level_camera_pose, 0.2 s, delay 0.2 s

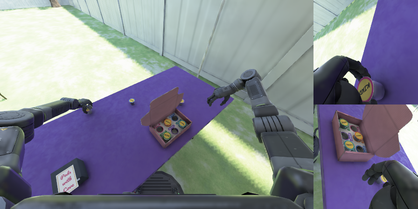R 391 519 456, 0 100 0, -100 0 4, 60, tips 15 9 124, 24 84 125, 6 84 125, -10 40 66, -21 39 60. L -542 651 511, -26 97 2, -6 0 -100, 40, tips 15 -20 124, 24 -74 125, 6 -75 125, -10 -40 64, -21 -39 58. Base. Head 0 49. Camera 1452, 0 76 66, 100 0 0
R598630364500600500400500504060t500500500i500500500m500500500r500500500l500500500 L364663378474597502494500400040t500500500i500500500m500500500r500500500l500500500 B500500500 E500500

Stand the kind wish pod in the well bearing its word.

R598630364500600500400500504061t500500501 L371649374474597502494500400023t500492499i500505499m500506499r500500496l501499497
